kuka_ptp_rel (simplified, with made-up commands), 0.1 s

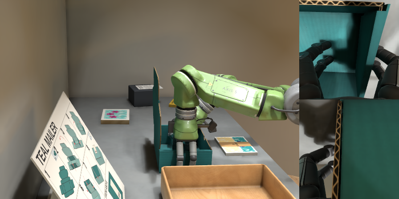R joints -23 -26 56 72 13 -71 -62, 561 -16 20, 65 18 -74, -26 96 0, 5, tips 18 -12 128, 18 9 126, -18 10 126, -18 -12 128. L joints -2 -18 74 48 48 -128 -26, 493 173 15, 2 -3 -100, -27 96 -3, 71, tips 18 43 145, 18 -44 145, -18 -43 145, -18 43 145. Torso joints 669. Base. Camera 353 1311 517, 20 -94 -26, -98 -21 2

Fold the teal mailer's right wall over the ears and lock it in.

R: PTP_REL {A1 -0.05, A2 -0.01, A3 -0.01, A4 0.01, A5 -0.04, A6 0.00, A7 0.06}
R: GRIP(0.0)
R: SET_middle({middle_x 0.0, middle_y 1.3, middle_z 0.8})
L: GRIP(67.8)
